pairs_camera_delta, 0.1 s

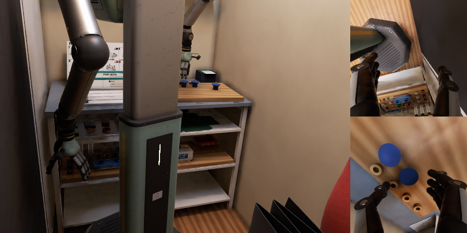R 62 -267 1837, -4 93 35, -35 32 -88, 83, tips 0 -51 145, 23 49 147, 0 49 147, -23 49 147. L -419 219 1134, -8 94 34, -100 -9 2, 126, tips 0 76 145, 23 -74 147, 0 -74 147, -23 -74 147. Base. Camera 1301, 6 -93 -35

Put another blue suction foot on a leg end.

R: position x=-2 y=+10 z=+4 grip=-3 thumb thumb_x=+0 thumb_y=+3 thumb_z=+0 index index_x=+0 index_y=-3 index_z=+0 middle middle_x=+0 middle_y=-3 middle_z=+0 ring ring_x=+0 ring_y=-2 ring_z=+0 | L: position x=+0 y=+0 z=+0 rotation rx=+0.0 ry=+0.0 rz=-0.1 | base forward=+0 left=+0 turn_left=+0.0
